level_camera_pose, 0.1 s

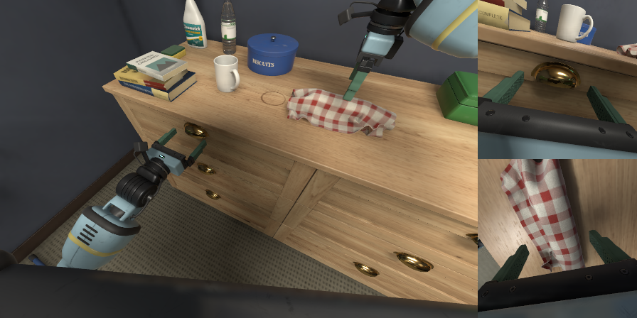R 303 242 436, -1 100 0, 49 1 87, 105. L -166 398 390, 46 0 89, 89 0 -46, 110. Base. Head 4 53. Camera 1200, 0 79 61, 100 0 0
R576561359499600500549501587105 L458600347546500589589500454110 B500500500 E500500

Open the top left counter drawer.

R576561359499600500549500587105 L459600349545501589589500455110
